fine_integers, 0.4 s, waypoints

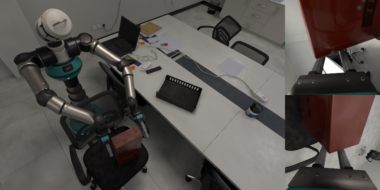R 633 -66 879, 52 -10 -85, 83 -19 53, 30. L 690 165 891, 85 -17 -50, -49 10 -87, 40. Camera 938 -157 1811, -43 44 -79, 65 76 7
63295,-6596,87863,20853,16774,4925,2957,69027,16468,89061,-14454,17604,-10146,4037

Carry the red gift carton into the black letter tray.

63283,-6288,87854,20824,16801,4942,2957,68750,16234,89049,-14461,17577,-10129,4037
